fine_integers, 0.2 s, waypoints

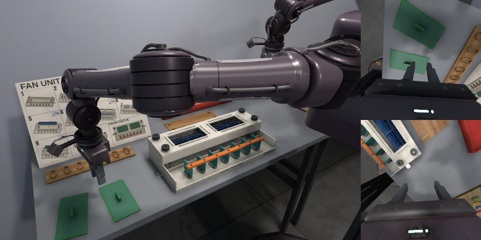R 399 -156 215, 0 0 -100, 77 -64 0, 70. L 472 542 72, 0 -1 -100, 100 2 0, 30. Base. Camera -76 700 569, 66 -56 -51, -65 -76 1
39856,-15646,21463,28404,13330,46,7014,47247,54237,7186,21972,22397,-117,3025,0,0,0

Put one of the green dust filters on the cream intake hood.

39870,-15651,21484,28404,13326,51,7014,46735,57521,6226,17073,26359,-110,3025,-8,4,0
